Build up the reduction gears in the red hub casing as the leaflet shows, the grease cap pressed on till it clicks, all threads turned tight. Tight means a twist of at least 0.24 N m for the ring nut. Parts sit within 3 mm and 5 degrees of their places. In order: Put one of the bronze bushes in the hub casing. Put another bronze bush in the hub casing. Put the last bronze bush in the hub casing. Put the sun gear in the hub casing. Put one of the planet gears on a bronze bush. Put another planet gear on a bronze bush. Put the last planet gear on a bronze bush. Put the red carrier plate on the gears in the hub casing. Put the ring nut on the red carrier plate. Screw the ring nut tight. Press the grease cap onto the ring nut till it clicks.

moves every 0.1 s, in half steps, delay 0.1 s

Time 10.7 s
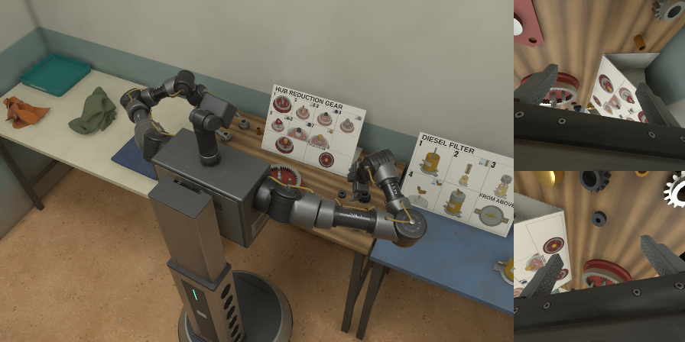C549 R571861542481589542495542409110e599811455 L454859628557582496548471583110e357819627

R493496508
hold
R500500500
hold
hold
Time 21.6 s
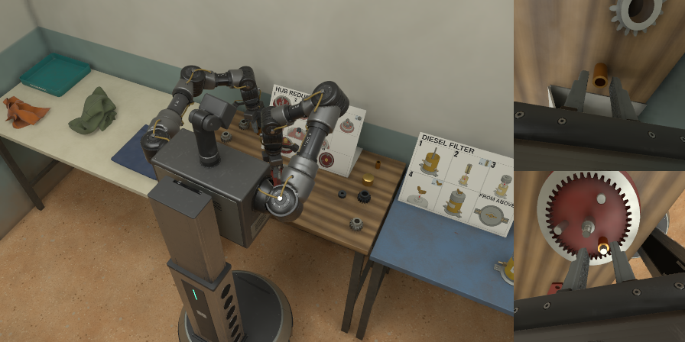C549 R503865565501600500520500402033e554762547 L481888652512599493546500589030e419801635

R619500524e579502442
R620500521500500500500e572504442 L499500498500500500469
R621502515e566508441 L499500498
R621502513e559508442
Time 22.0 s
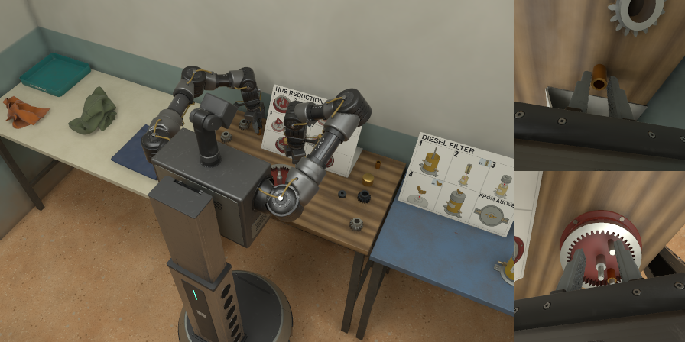C549 R527865570500600500520500402041e569762535 L481889652512599493546500589020e419801635

R622500507e553508441
R621498503502502499500e549506442
R620498498e548518444
R622500497e547524446
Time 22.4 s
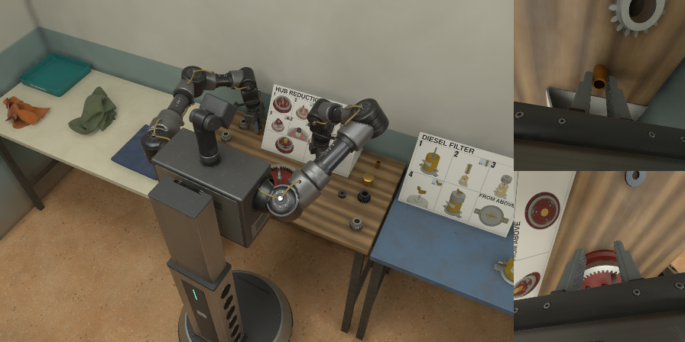C549 R551865571500600500519500402041e579765523 L482889652512599493546500589019e419801635

R622500500e540528453
R620500508e532534466
R617502518499502498500
R614504530
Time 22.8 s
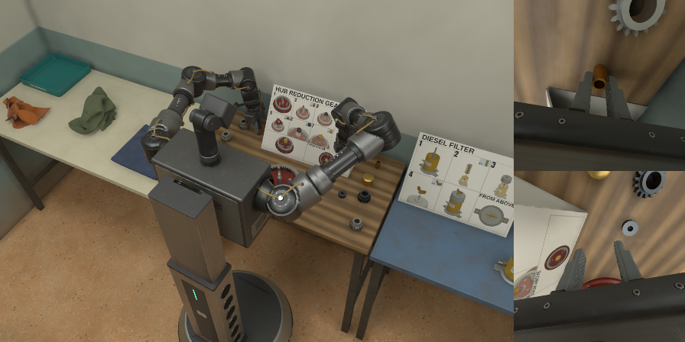C549 R572865572500600500519500402041e585769517 L482889651512599493546500589019e419801635

R610504545
R604506557e482538553
R596514566e469548573
R589526566500502500500
